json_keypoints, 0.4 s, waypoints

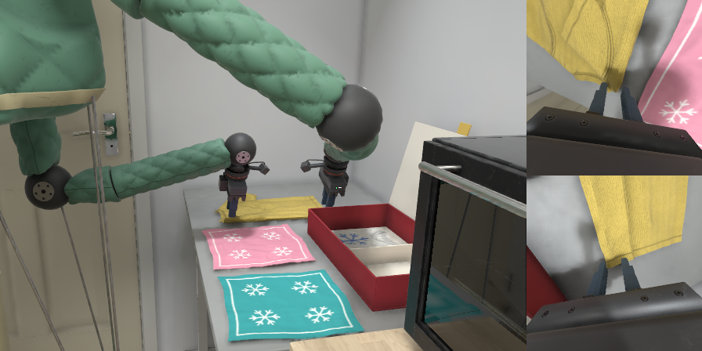R 815 -175 45, 17 30 -94, 46 82 35, 26. L 557 -31 47, 11 33 -94, -46 -82 -34, 26. Base. Camera -240 -1070 506, 64 72 -26, 75 -66 1
{"right": {"points": [794.7, -210.8, 157.4, 804.8, -193.3, 36.9, 825.9, -155.9, 52.8]}, "left": {"points": [543.5, -70.5, 159.7, 546.1, -49.6, 39.4, 566.9, -12.2, 54.9]}, "base": [0.0, 0.0, 0.000]}

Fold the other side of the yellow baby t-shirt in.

{"right": {"points": [795.4, -209.9, 175.7, 805.4, -192.4, 55.2, 826.6, -155.0, 71.0]}, "left": {"points": [544.2, -70.4, 175.9, 546.8, -49.6, 55.5, 567.7, -12.2, 71.1]}}
